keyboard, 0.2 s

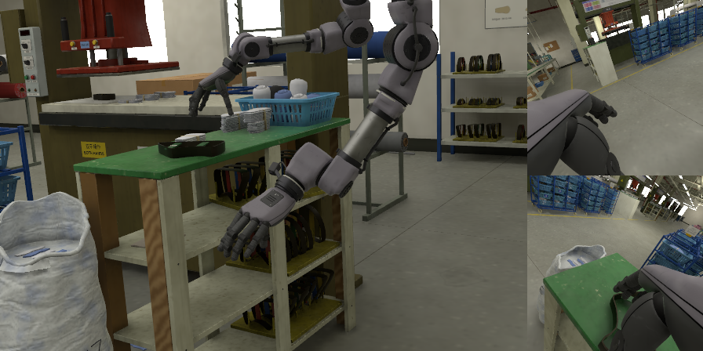R -168 201 1935, -6 98 -20, -98 -2 21, 96, tips 15 -12 123, 26 106 124, 5 106 125, -16 106 122, -39 99 105. L -64 420 1306, -36 93 10, 66 17 73, 96, tips 15 12 123, 26 -105 124, 5 -106 125, -16 -106 122, -40 -102 103. Base. Camera 1270, -1 20 98, 100 6 0

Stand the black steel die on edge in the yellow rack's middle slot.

R> a9 f17 w25 i8 l1
